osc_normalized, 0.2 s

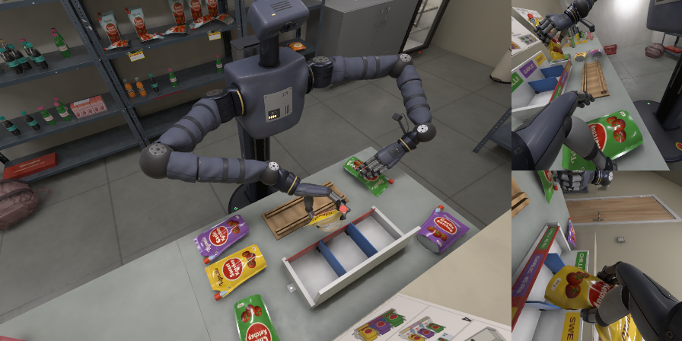R 570 -103 1014, 80 -1 -60, 22 93 28, 53, tips 21 12 125, 21 82 125, 4 79 126, -11 82 122, -28 99 105. L 403 264 898, -42 -16 -90, -20 98 -8, 96, tips 16 19 119, 21 -113 120, 4 -114 121, -12 -114 117, -28 -111 97. Base. Camera 806 -442 1658, -60 28 -75, 47 88 -5

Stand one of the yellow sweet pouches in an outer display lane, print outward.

[-0.036, -0.139, -0.029, -0.151, -0.110, 0.121, 0.20, 0.000, 0.000, 0.000, 0.000, 0.000, 0.000, 0.000, 0.000, 0.000, 0.000, 0.000, 0.000, 0.000, 0.000, 0.000, -0.002, 0.003, -0.016, 0.005, 0.000, -0.014, -1.00, 0.000, 0.000, 0.000, 0.000, 0.000, 0.000, 0.000, 0.000, 0.000, 0.000, 0.000, 0.000, 0.000, 0.000, 0.000, 0.000, 0.000, 0.000]
